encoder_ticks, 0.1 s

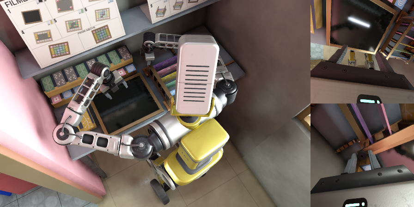R joints 81 27 -78 84 -107 93 -12, 534 -123 937, 16 -2 -99, -90 41 -15, 35. L joints 97 50 -78 112 108 -94 65, 388 149 1048, -2 -21 -98, 0 -98 21, 85. Torso joints 393. Base. Camera -210 321 2049, 38 -25 -89, -57 -82 -1
2970,2360,1166,3002,832,3105,1917,35,3153,2612,1161,3327,3272,981,2791,85,393,0,0,2048

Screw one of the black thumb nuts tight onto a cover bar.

2988,2364,1140,3003,850,3093,1605,35,3153,2612,1161,3327,3272,981,2791,85,393,0,0,2048
